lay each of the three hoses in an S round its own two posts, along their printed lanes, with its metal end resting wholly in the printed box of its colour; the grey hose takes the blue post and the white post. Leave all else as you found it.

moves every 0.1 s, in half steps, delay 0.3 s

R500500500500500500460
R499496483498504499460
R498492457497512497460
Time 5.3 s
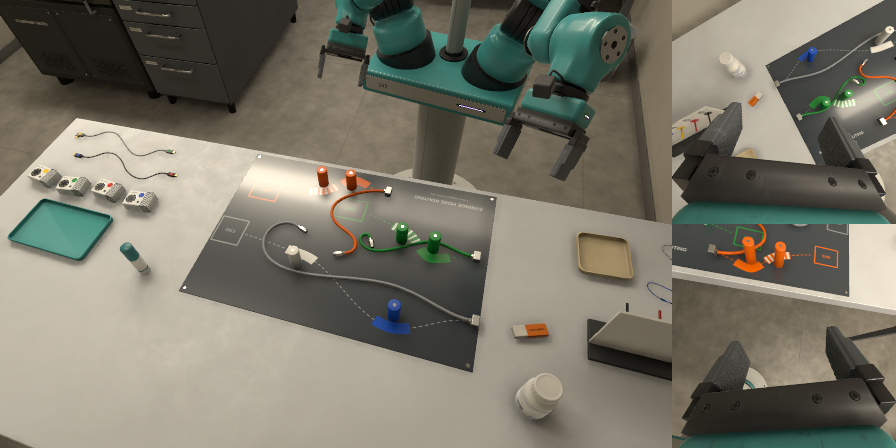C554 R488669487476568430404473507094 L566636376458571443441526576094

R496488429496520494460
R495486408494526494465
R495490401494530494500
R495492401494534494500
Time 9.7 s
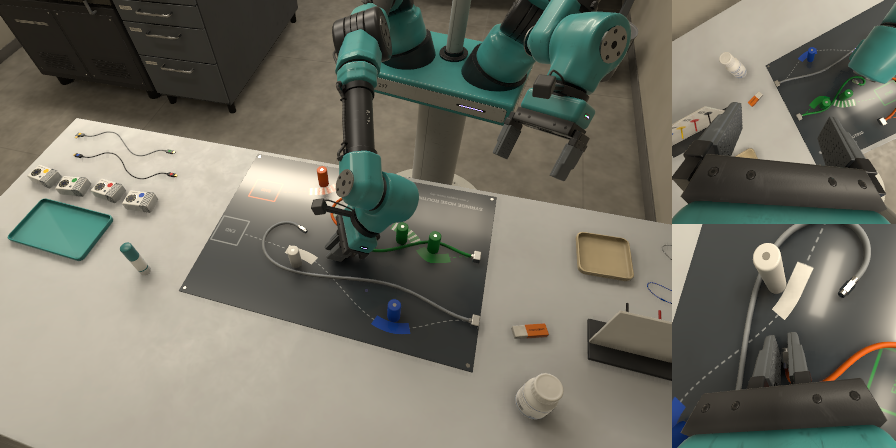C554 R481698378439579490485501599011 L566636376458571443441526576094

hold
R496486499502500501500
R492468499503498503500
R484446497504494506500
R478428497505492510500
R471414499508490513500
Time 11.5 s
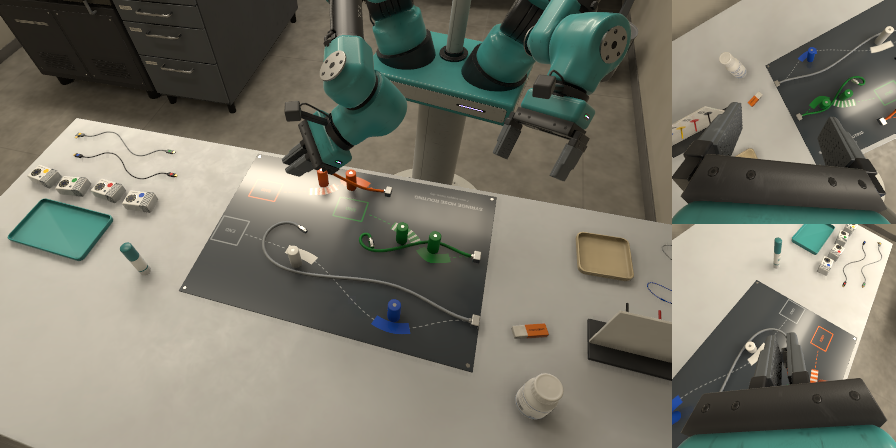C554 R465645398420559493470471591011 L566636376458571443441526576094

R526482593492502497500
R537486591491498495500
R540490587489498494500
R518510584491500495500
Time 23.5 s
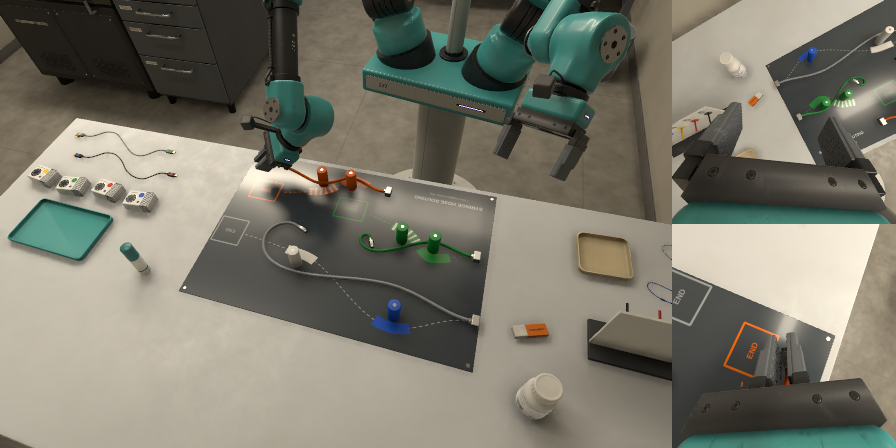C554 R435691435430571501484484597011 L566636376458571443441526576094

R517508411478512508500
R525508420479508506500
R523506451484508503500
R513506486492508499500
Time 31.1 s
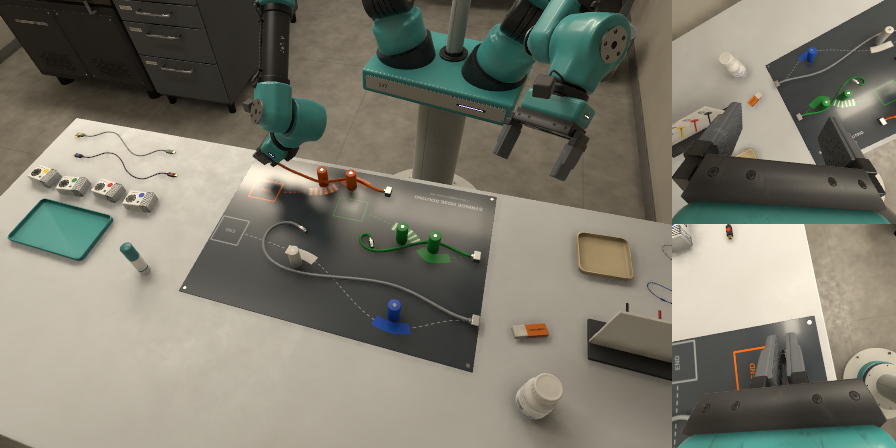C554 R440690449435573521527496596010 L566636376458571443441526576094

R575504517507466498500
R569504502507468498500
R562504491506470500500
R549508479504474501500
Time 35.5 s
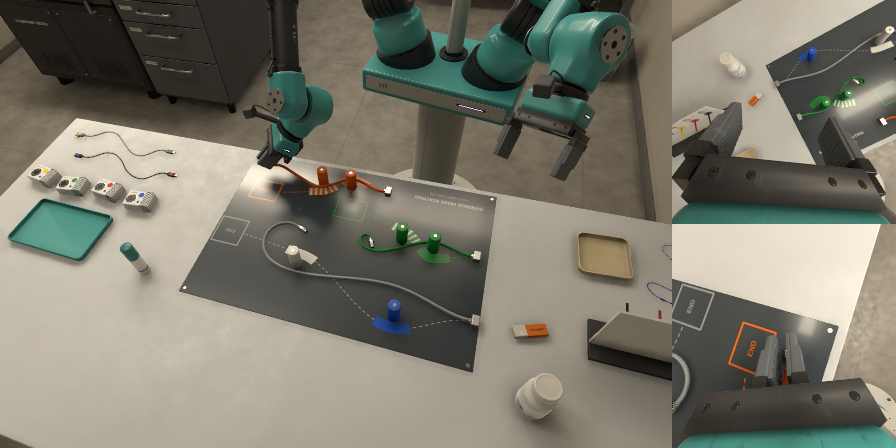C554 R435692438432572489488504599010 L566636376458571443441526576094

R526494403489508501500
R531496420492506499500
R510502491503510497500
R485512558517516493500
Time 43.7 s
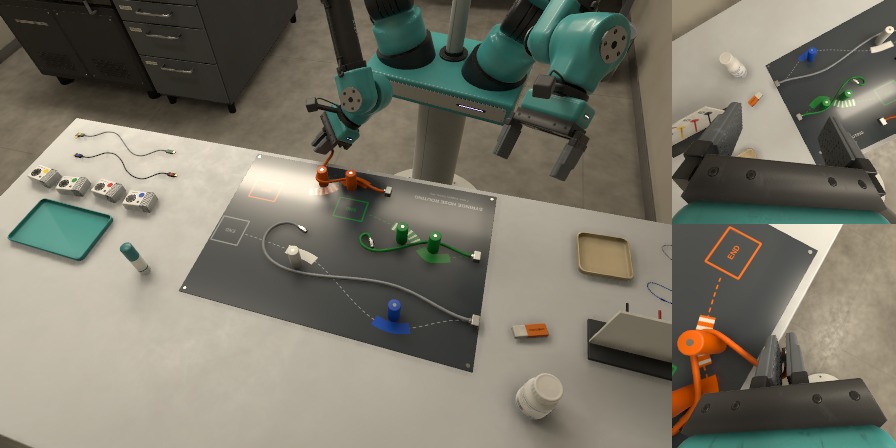C554 R472694453432573491469482593010 L566636376458571443441526576094

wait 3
R478498509498510499500
R454498516496520501500
R434500516493526502500
R423502510490530505500
R421502503490530505500
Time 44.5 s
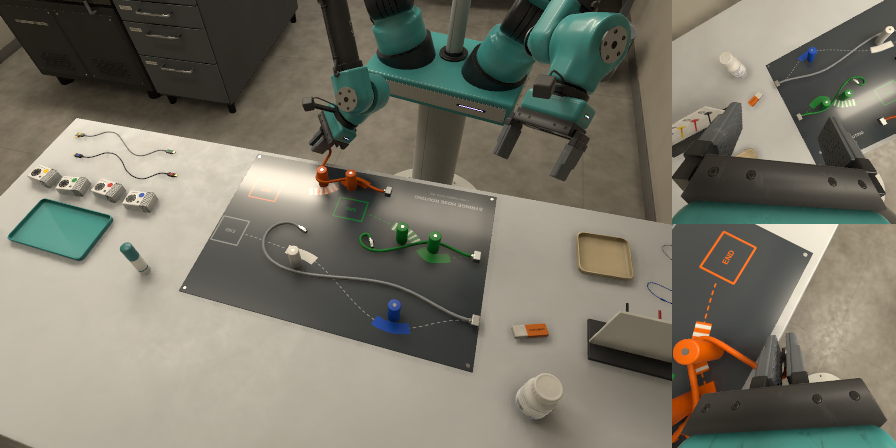C554 R467694455432573495476484596010 L566636376458571443441526576094

R429502493487528506500
R442502489487524506500
R458502488492518506500
R475502494497512503500
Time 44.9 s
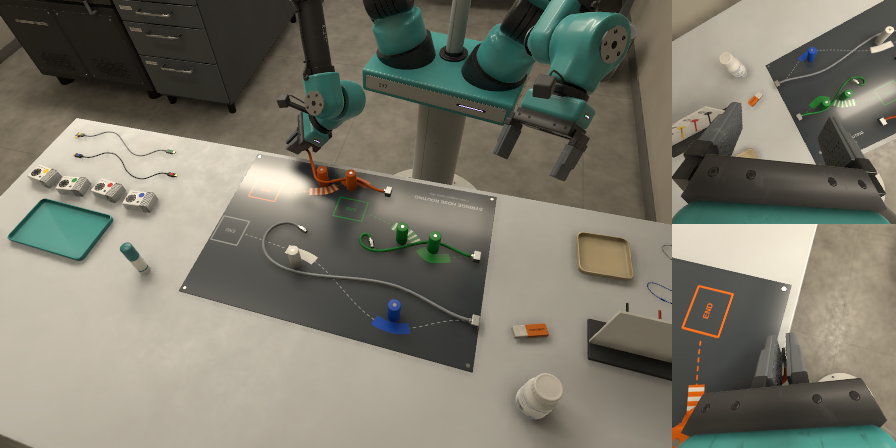C554 R451694456429571504498492600010 L566636376458571443441526576094

R490502499499506502500 L500500500
hold
R497500501501502503500
hold
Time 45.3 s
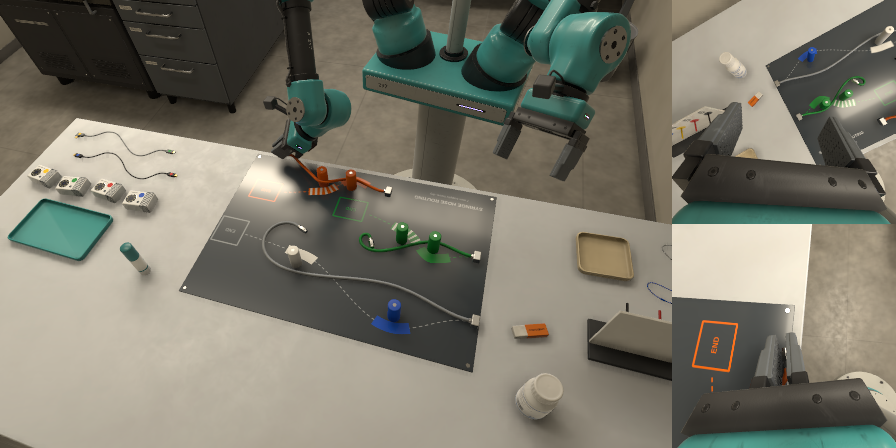C554 R445695454428569508508496600010 L566636376458571443441526576094

hold
R497500503
hold
hold
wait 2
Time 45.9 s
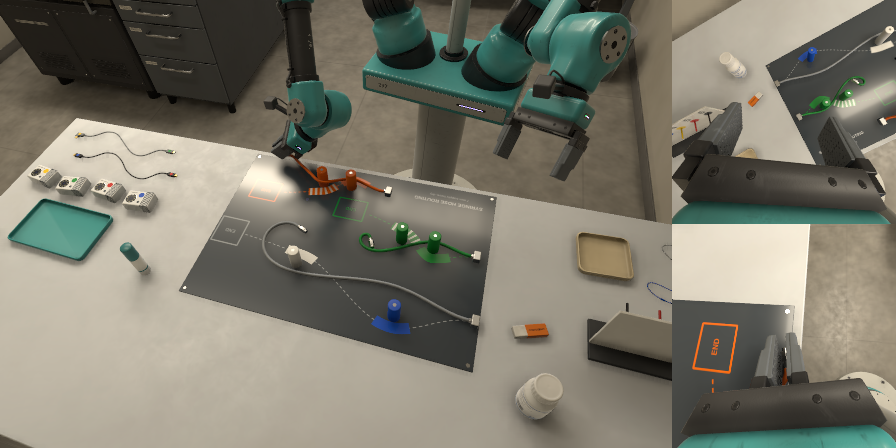C554 R445695454428569509509496600010 L566636376458571443441526576094

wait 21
R497500501500498500500
hold
hold
hold
hold
hold
hold
hold
hold
hold
hold
R497500501502500501500
R497500501504502499500
R497500503506502500500
R494500500504504499500
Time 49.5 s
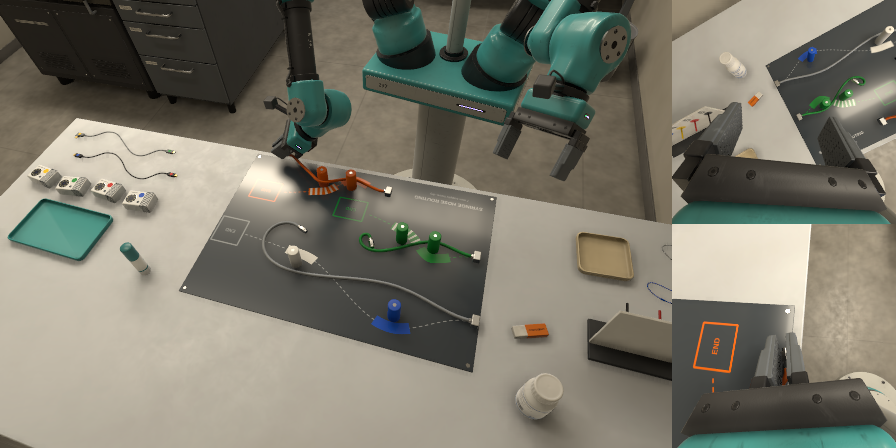C554 R445695454428569509508496600010 L566636376458571443441526576094

R474500478500506500500
R452498454495508503500
R449498432491506503500
R456498418488504504500
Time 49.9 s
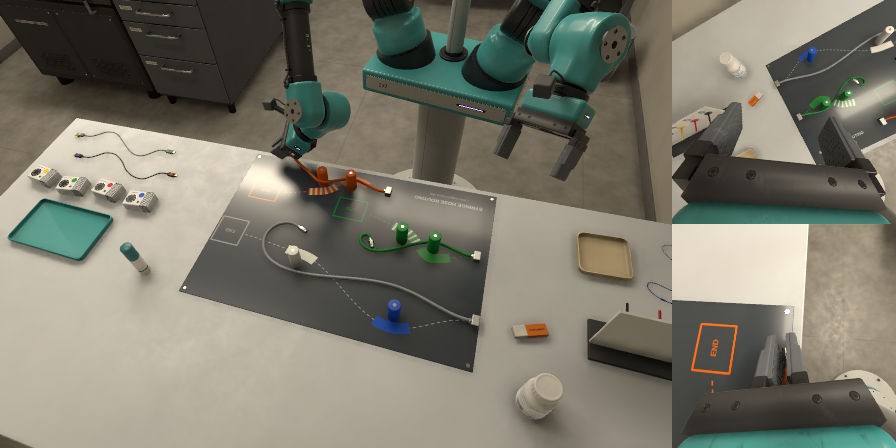C554 R443694452429569512511494599010 L566636376458571443441526576094

R478498423489502502500
R499500441492498499500
R506506464499498497500
R505516485503498497500
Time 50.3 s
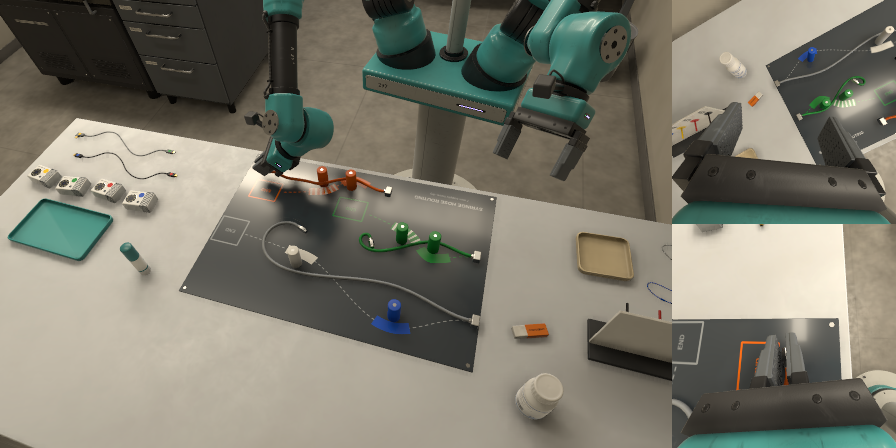C554 R435694436428569510515501599010 L566636376458571443441526576094

R504518495503498497500
R501512498
R500508500501500498500
hold
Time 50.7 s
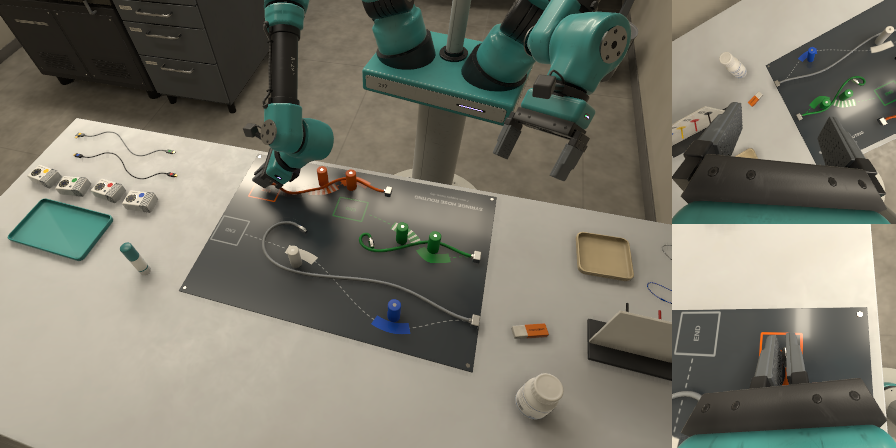C554 R436697431429570509514500599010 L566636376458571443441526576094

hold
R500504500500500500522
hold
hold
hold
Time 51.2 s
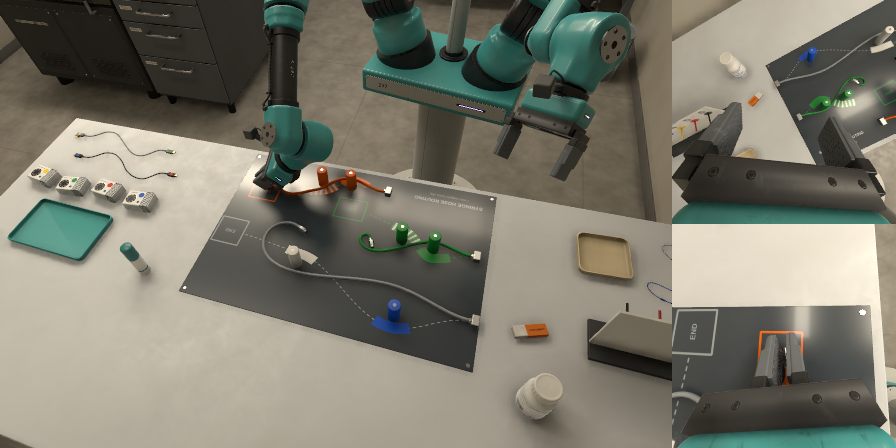C554 R436697431430571509514500599010 L566636376458571443441526576094

hold
hold
R500490500
R502476501
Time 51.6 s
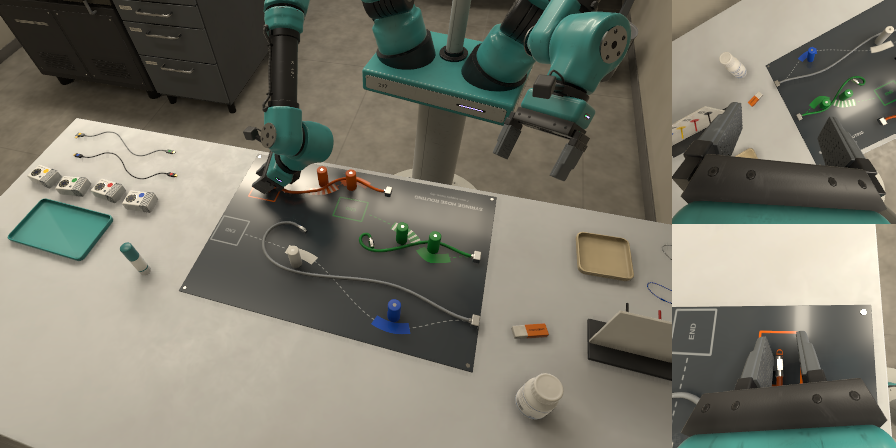C554 R436698431430571509514500599032 L566636376458571443441526576094

R504456499500500500533
R506438500
R506428500
R509436499
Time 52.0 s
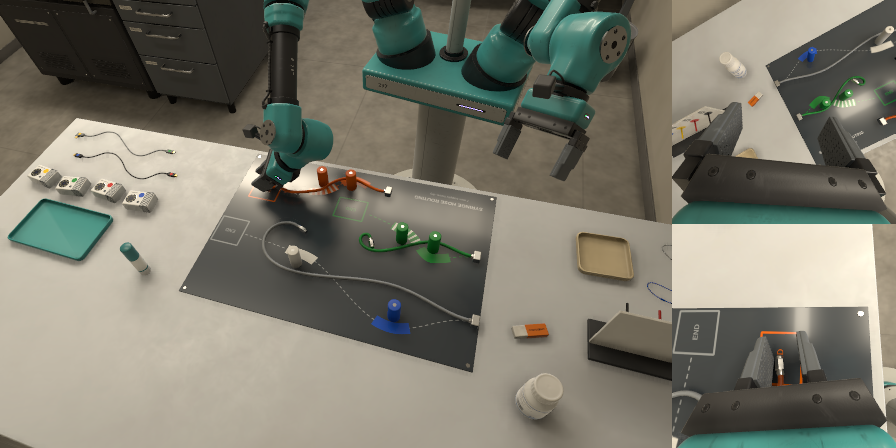C554 R436694431430571509513500599032 L566636376458571443441526576094

R507452498
R504472499
R503488499
hold
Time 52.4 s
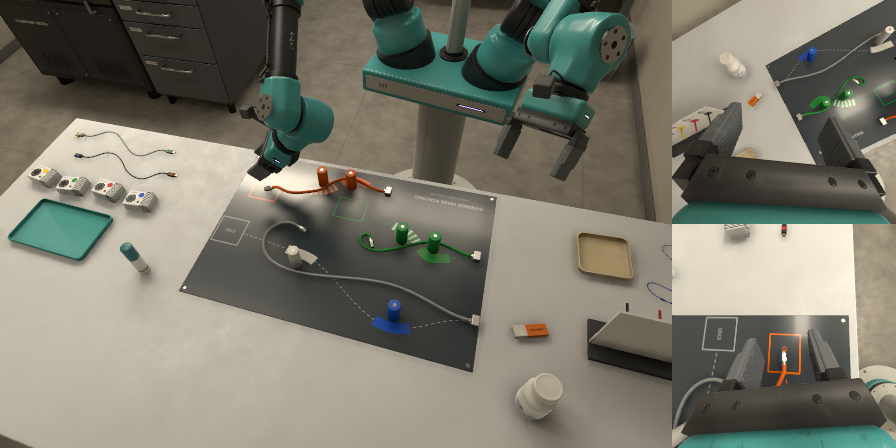C554 R438680431430571509513500599064 L566636376458571443441526576094

R500498500
hold
hold
R511490491500492500496 L514510503497502501500
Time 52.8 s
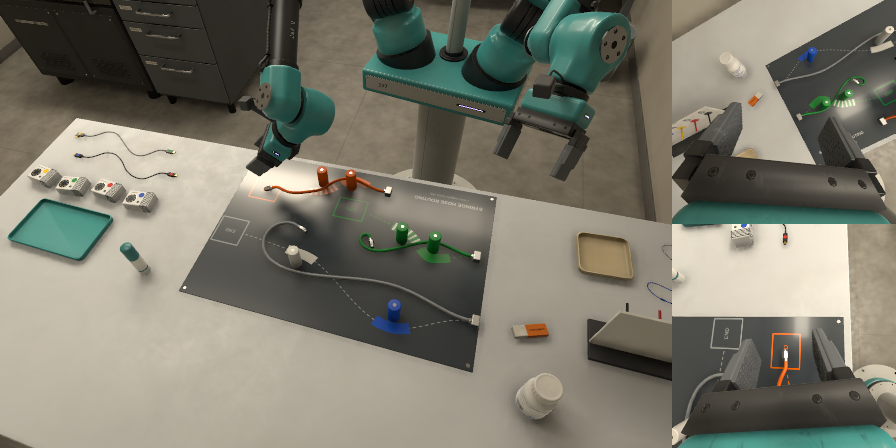C554 R439677431430571509513500599065 L566636376458571443441526576094

R525480481499482502500 L530520506499502504500
R536474474499472504500 L546528507502496511500
R539476471499468504500 L550532508508492522500
R542476468501466504500 L550530508510490527500
R538480469501464504500 L542526506512490527500
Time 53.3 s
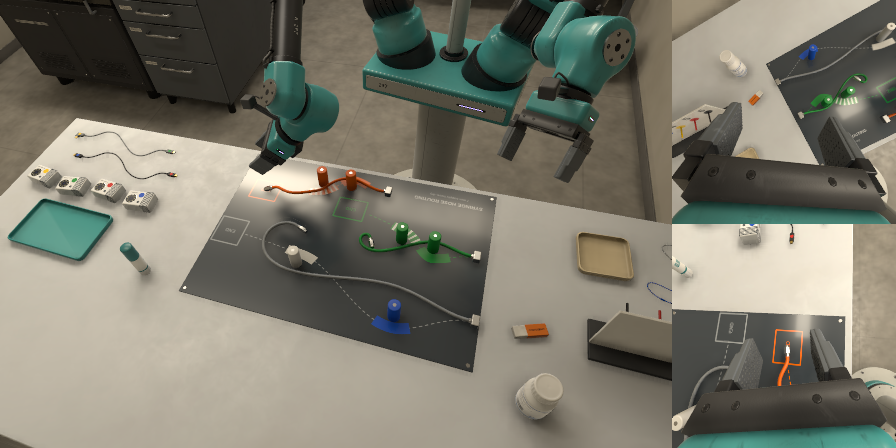C554 R442674428429570503504501600061 L570639377456570443440525576094

R537484470499464504500 L530520504509498524500
R537488472499466504500 L522514503504506518500
R537488472496466505500 L514508503501510511500
R537490472496466505500 L505506504501510504500
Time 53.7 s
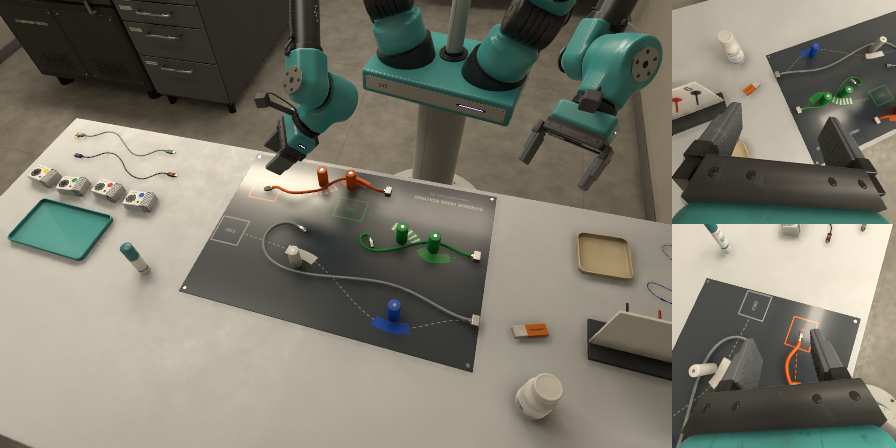C554 R451669421428567483478500597061 L580645379447565445432507573094

R539492473496466505500 L503504503501508503500
R539496473494466504500
R539498473494466504500
R539500473494466504500 L500500500
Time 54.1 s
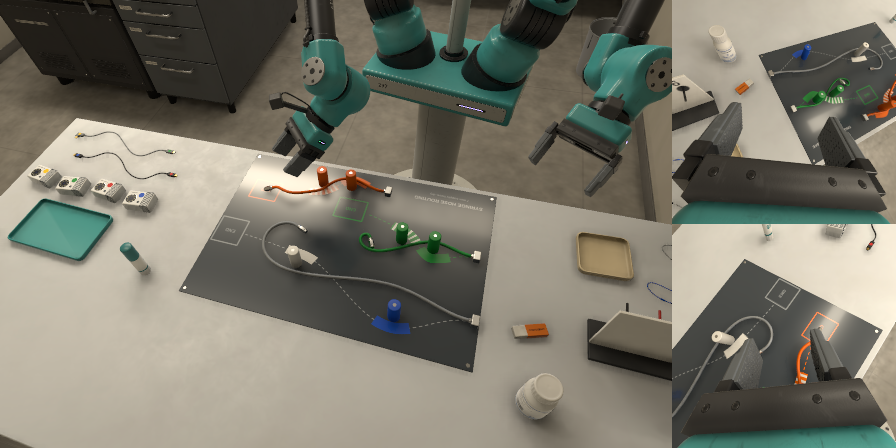C554 R459667415433564463453501588061 L583647379439561450437501577094

R541502474494464506500
R539504473492466506500
R539508473492466504500
R539510473492466504500
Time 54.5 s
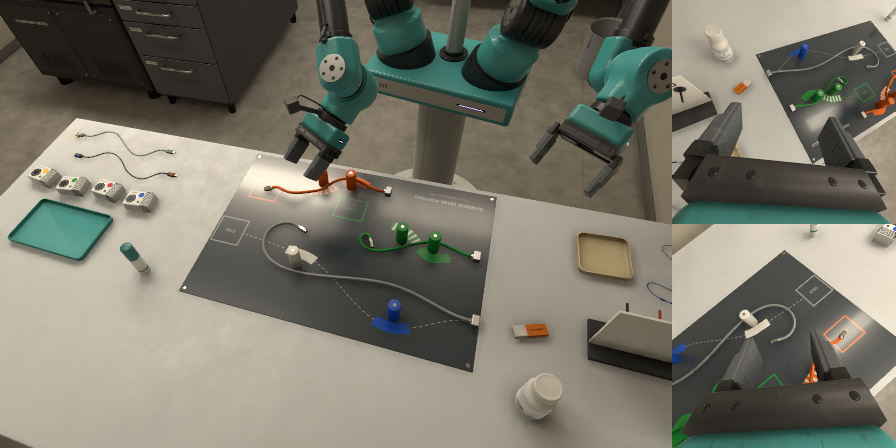C554 R468666409442560444431502573061 L583647380438561450438500578094

R538512475495466503500
R541516474495464503500
R539518473495466503500
R542520474497466503500
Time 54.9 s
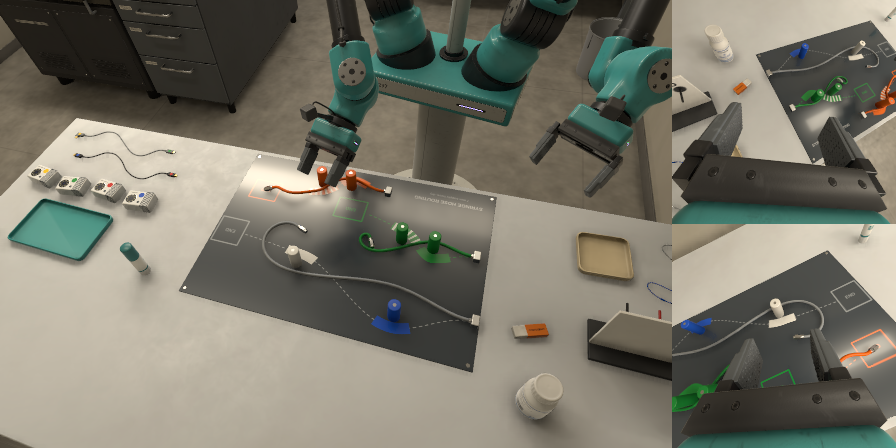C554 R477668403457554428415503552061 L583647380438561450438500578094

R541522474499466504500
R543528472501466504500
R545532473501466503500
R545534473503468503500
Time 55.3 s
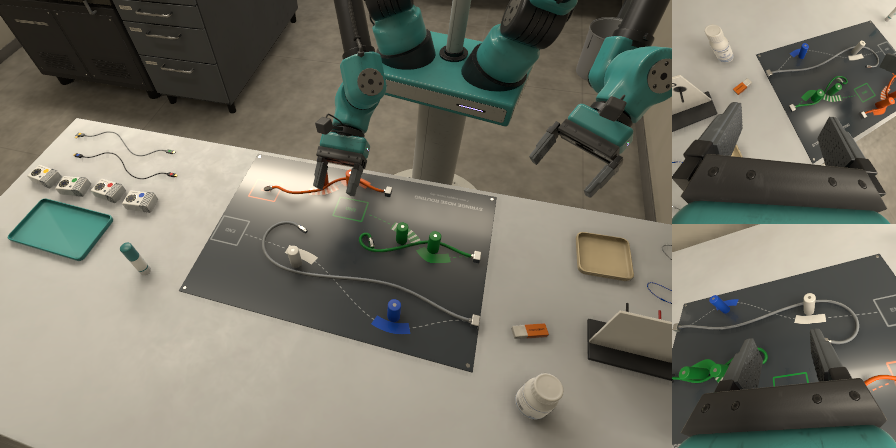C554 R486672397477552417404502528061 L583647380438561450437500578094

R542536474503470503500
R537534477504474501500
R527526484504480499500
R514514490503488499500
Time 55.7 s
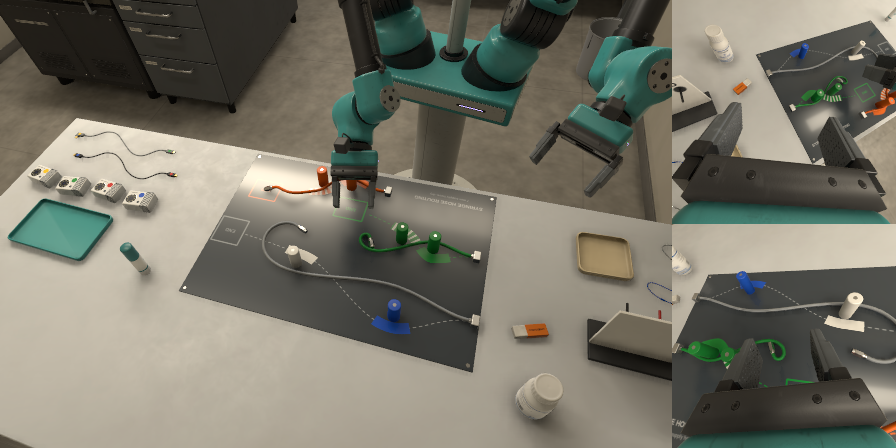C554 R495680391497553415400498503061 L583647380438561450437500578094

R506508496503494499500
R503504499500496500500
hold
R500500500500500500500
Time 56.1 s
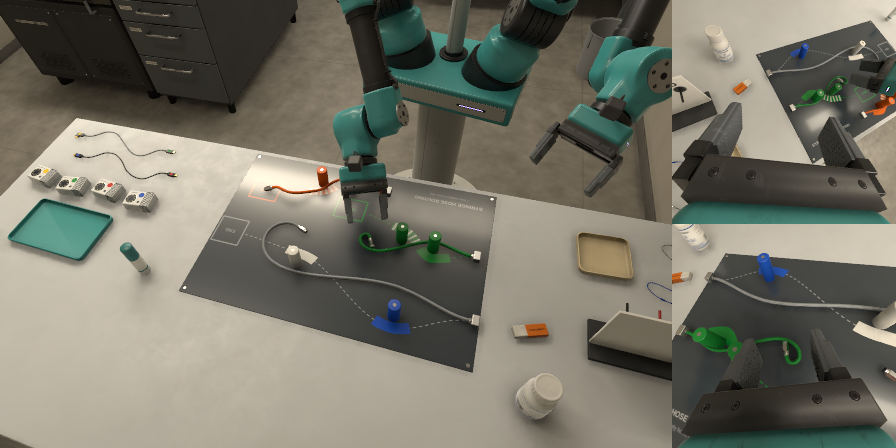C554 R501685388508555417401499490061 L583647380438561450437500578094

hold
hold
R501512496502500501460
R505526491504498499460
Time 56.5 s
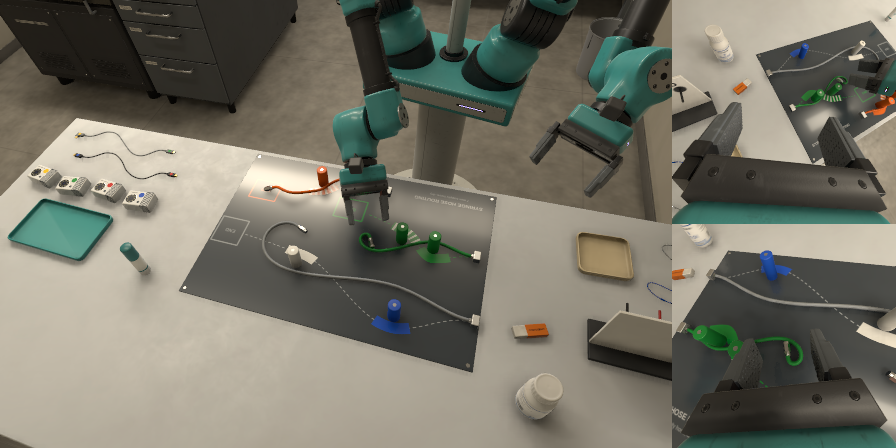C554 R501685388509556417401499489061 L583647380438561450437500578094

R506534487504498499460
R506532489504498499467
R505526491
R504518495
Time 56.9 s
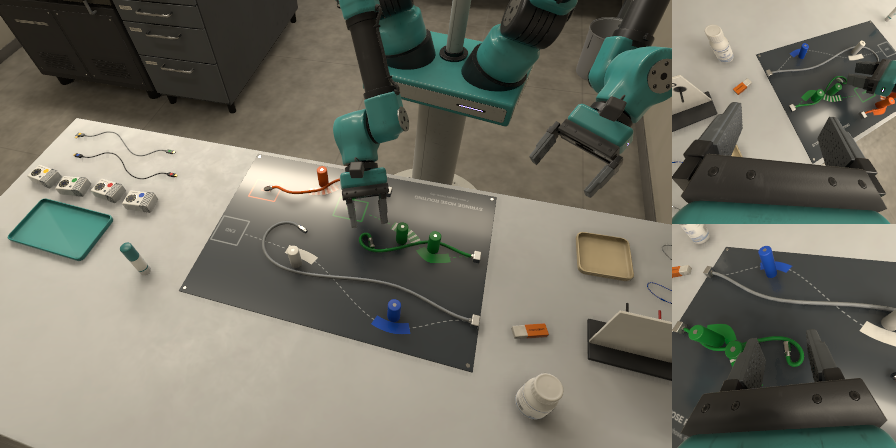C554 R501689386510557419401499488044 L583647380438561450437500578094

R501510498
R500506500
hold
hold
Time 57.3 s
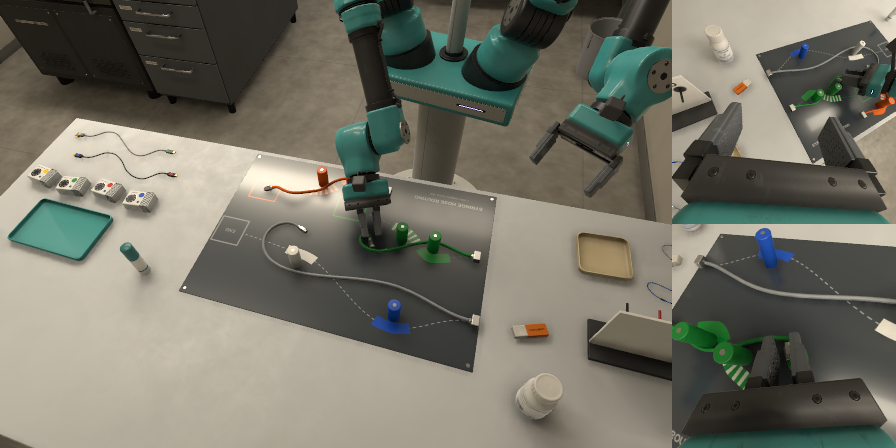C554 R502694385510558420401500487015 L583647380438561450437500578094

hold
R500508500
R500516500
R499516502
R499510502
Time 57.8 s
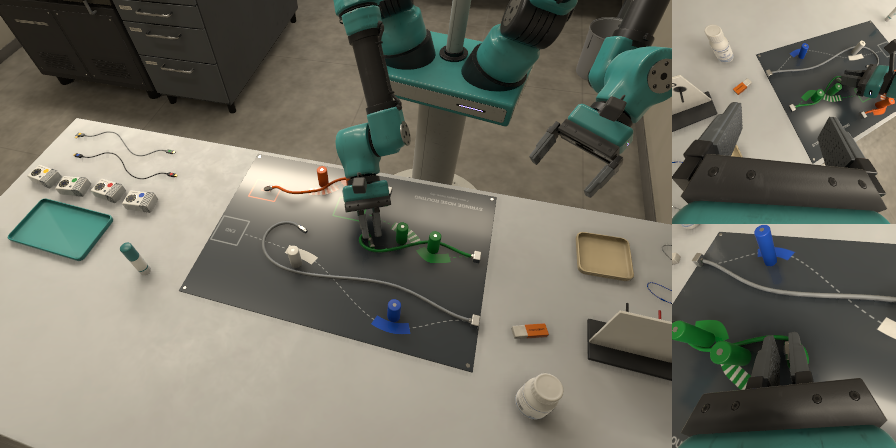C554 R502694385510558419401500487015 L583647380438561450438500578094

R500506500
R500504500
hold
hold
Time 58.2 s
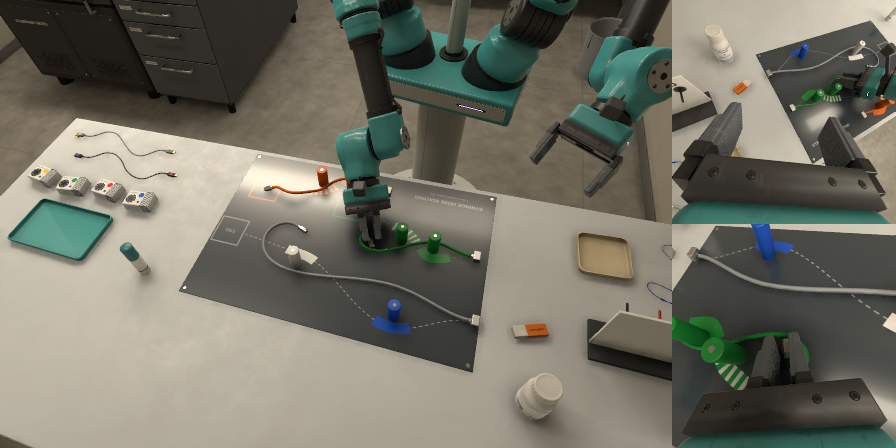C554 R502698385510558420401500487015 L583647380438561450438500578094

R500504500
R500504500500500500485
hold
hold
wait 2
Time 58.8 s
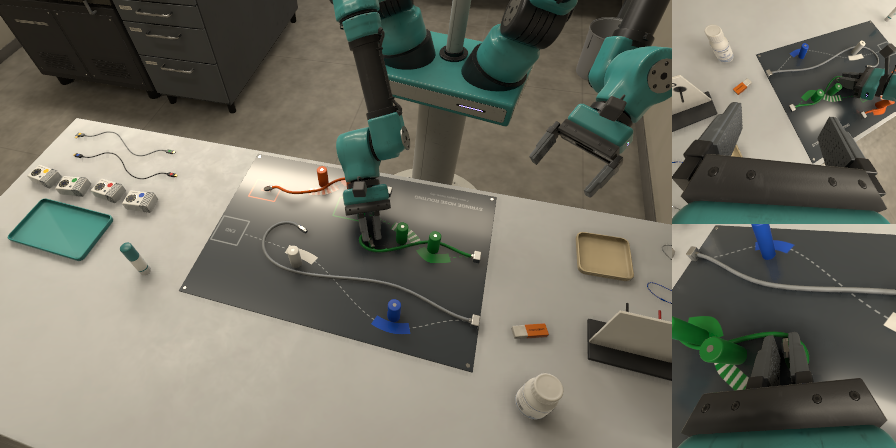C554 R502698385510558419401500487011 L583647380438561450438500578094

hold
R500498500
R502490501
R500480500502496501500
R500472500506492502500
R506450500505488504500
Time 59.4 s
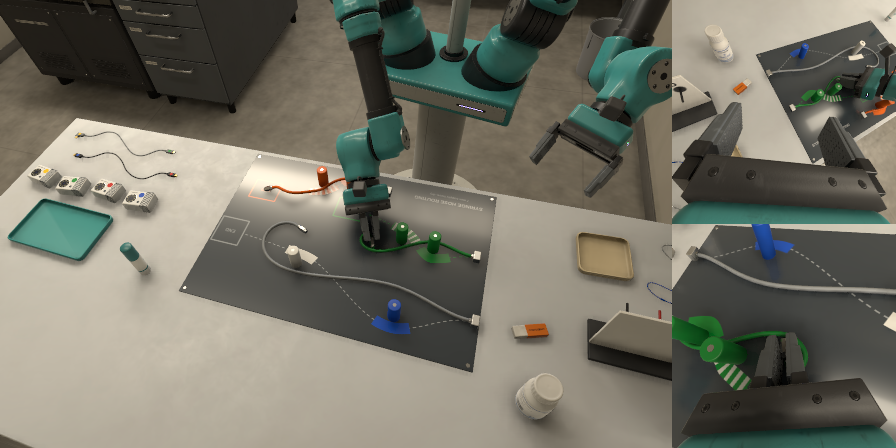C554 R502697385510558419401500487006 L583647380438561450438500578094

R515436501504486506500
R510456501503490505500
R504486501
R502498501500500500500
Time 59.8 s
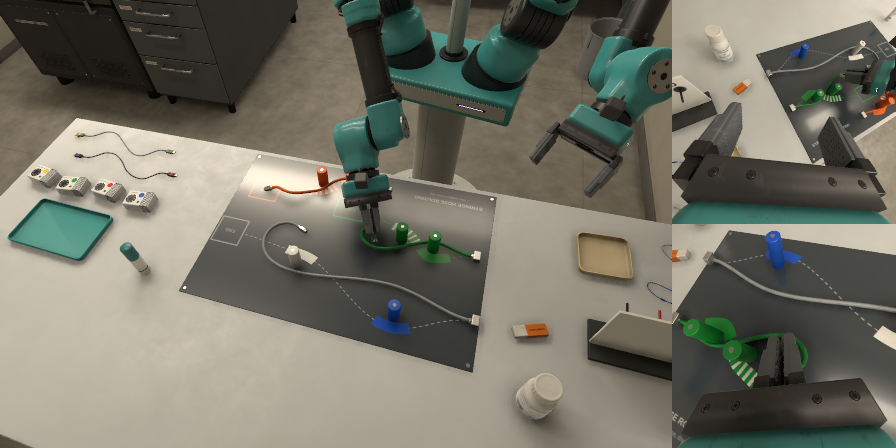C554 R504687385515561423402497479006 L583647380438561450438500578094

hold
hold
R518460502503490505500
R539422503506478508500
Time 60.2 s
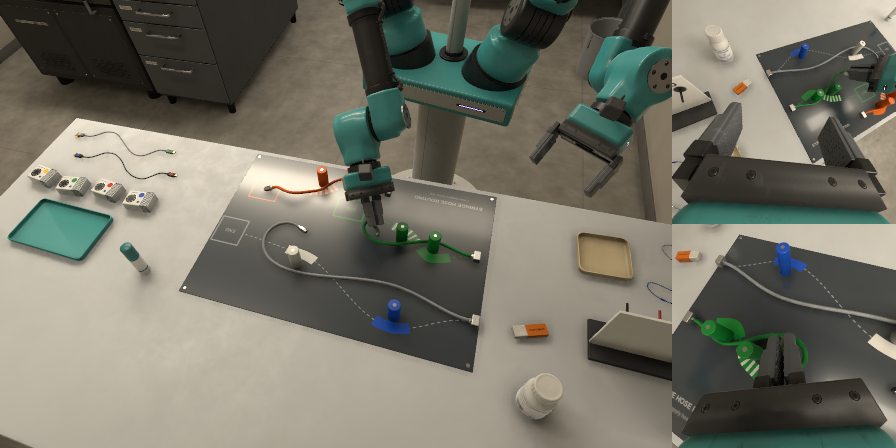C554 R505685385516562423403497477006 L583647380438561450438500578094

R554414497507472511500
R564424492506470513500
R572432486504470514500
R570446486504470512500
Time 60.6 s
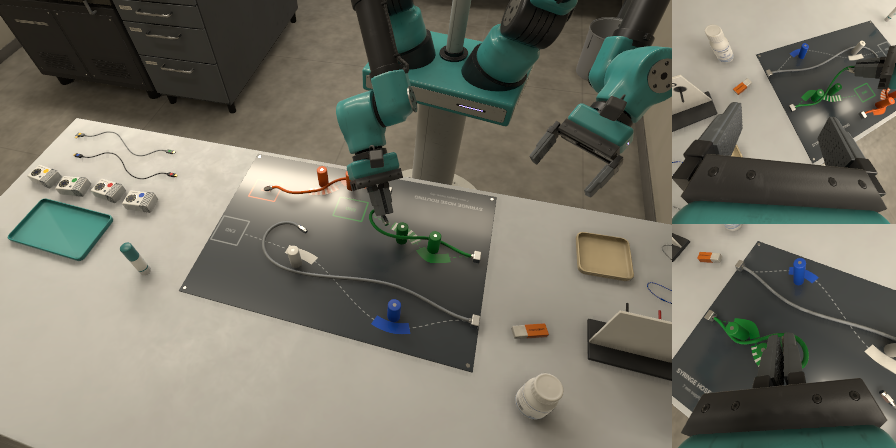C554 R512672385523565428407492464006 L583647380438561450438500578094

R566460484504468514500
R558470486503468516500
R541482491505470516500
R527490494505470516500
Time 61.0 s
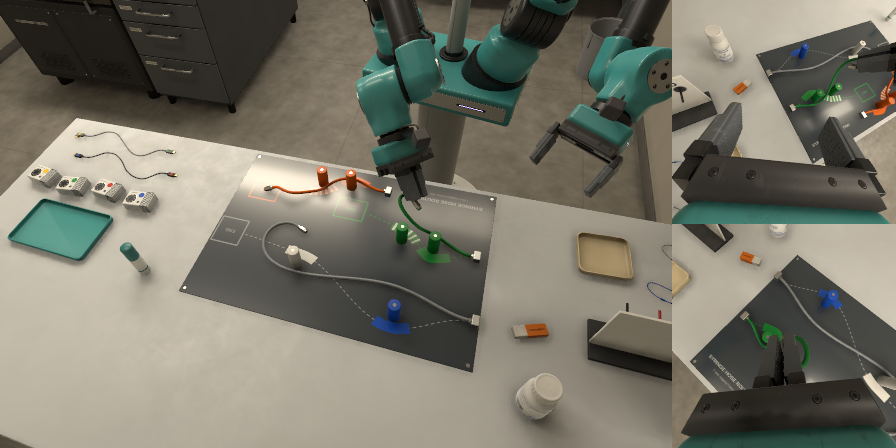C554 R527659382531571436419484443006 L583647380438561450437500578094

R516494497505472516500
R507492498504472520500
R500488500503472522500
R498486499501474522500
